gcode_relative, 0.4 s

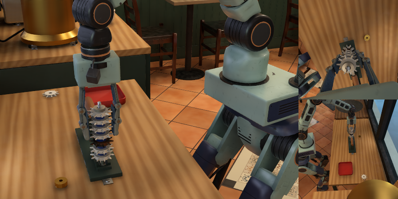R 533 56 123, -1 0 -100, 98 -22 0, 55. Base. Camera 861 851 592, -46 -78 -42, -86 51 0

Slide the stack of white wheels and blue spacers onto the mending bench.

G91 G1 X-0.1 Y0.0 Z19.8 A0.0 B0.0 C0.0 S46.0
